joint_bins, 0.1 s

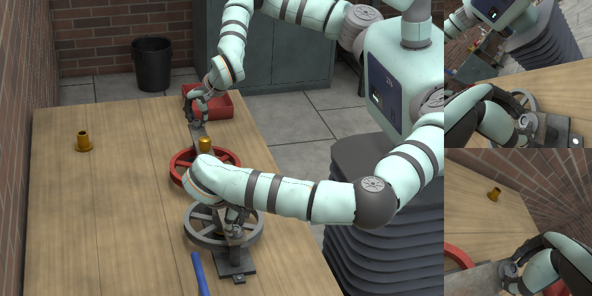R joints 101 60 -95 112 105 -115 169, 515 -221 113, 0 1 -100, 56 -83 0, 27, tips 12 19 104, 18 59 105, 3 59 105. L joints 76 57 -59 74 159 -116 -55, 515 223 115, 0 0 -100, 61 79 0, 27, tips 13 -20 105, 18 -59 105, 3 -59 105. Torso joints 217. Base. Camera 761 1247 970, -18 -83 -53, -98 21 0

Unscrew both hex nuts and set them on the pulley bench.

128 128 128 128 128 128 128 86 128 129 128 128 128 128 128 127 128 128 128 128 127 128 128 128 84 128 127 128 128 128 128 128 129 128 128 128 128 128
